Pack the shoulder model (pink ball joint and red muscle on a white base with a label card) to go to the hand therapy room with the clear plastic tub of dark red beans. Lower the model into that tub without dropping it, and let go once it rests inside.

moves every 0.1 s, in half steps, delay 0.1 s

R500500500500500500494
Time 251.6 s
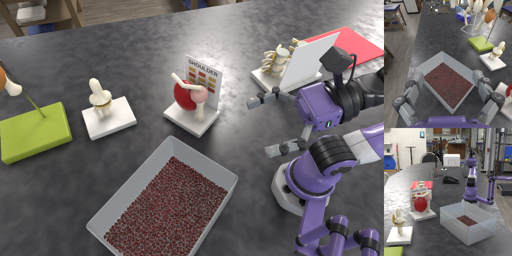C554 R527576307408535486483496599082

R497504512502506501500
R494510530504516501500
R493516549504526501500
R489522565504532500500
R489526571506534496500
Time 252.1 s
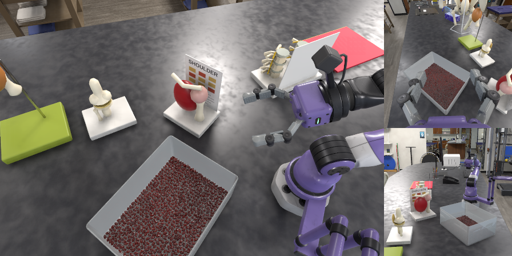C554 R526579315406535500498494600076

R490528574506536491500
R490530578503536486500
R490534578500534483500
R490536578498532482500
R491538582496532479500
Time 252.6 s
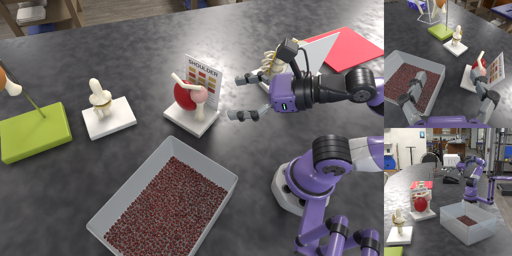C554 R522587335416545530528489595076

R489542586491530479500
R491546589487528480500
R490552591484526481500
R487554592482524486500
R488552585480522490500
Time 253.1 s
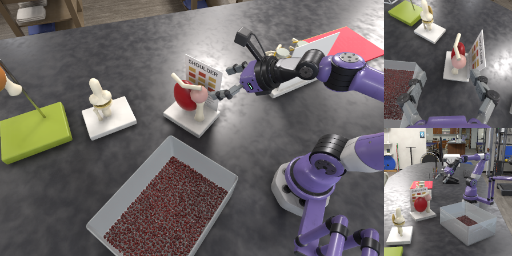C554 R519600359436564543550492586076

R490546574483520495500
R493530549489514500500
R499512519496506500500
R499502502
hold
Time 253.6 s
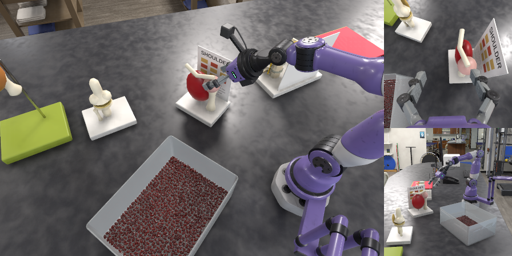C554 R517609372444571543560500580076

hold
R516510526
R529524550
R526542560
R512558556
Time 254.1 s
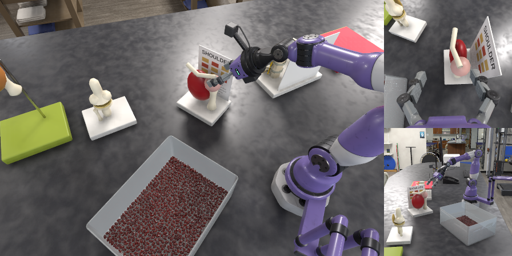C554 R521612380444571543560500580076

R494566543
R481566527
R481554516
R486536509
R491518505
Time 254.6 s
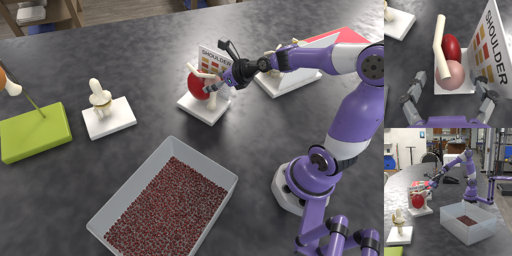C554 R518628389443571543560500580076

hold
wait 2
R500500500500500500460
R500500500500500500460
R500500500500500500460
hold
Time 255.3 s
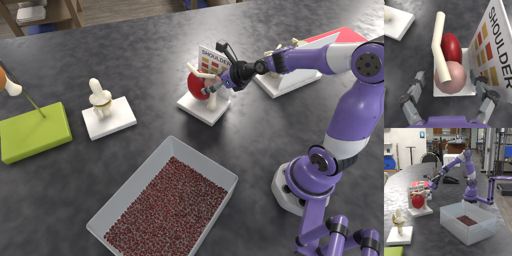C554 R517630389444570543560500580076

R500500500500500500460
R500502500500500500490
R500496500500500500490
R501472498500498500490
R499440497500494500500
R496412490501490503500
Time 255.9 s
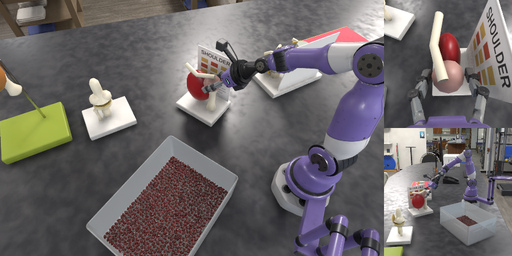C554 R517628389444571542560500580060

R492394477503486503500
R488394461503482503500
R482404443503476503500
R478420427503472503500
R475434412503468503500
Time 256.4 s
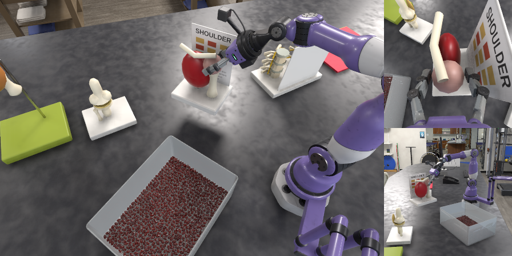C554 R515602380438571532547501588060

R472450403503462503500
R470460398501458503500
R469472393501456503500
R470480391501456503500
R471486389501454503500
